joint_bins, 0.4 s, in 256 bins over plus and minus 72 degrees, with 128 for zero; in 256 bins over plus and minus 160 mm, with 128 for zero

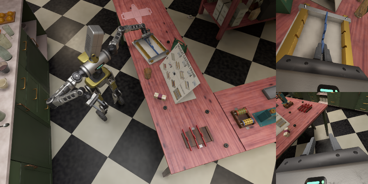R joints 64 84 -37 138 -111 67 45, 434 -267 1216, 83 18 -53, 21 -98 0, 46. L joints 94 123 -113 52 -27 79 -102, 127 706 1002, 75 -22 -62, -28 -96 0, 6. Torso joints 474. Base. Camera 1108 -478 2547, -36 34 -87, 73 68 -3

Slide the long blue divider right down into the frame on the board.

128 128 128 128 128 128 128 107 132 127 123 126 128 128 126 1 128 128 128 128
